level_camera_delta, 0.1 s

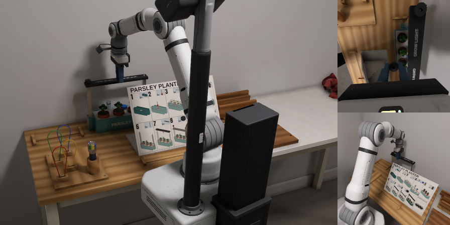R -202 713 1683, -1 100 0, -42 -1 91, 25. Base. Camera 984, 1 46 89, 100 -3 0

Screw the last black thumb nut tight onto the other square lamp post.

R541486545501466499475 B500500500
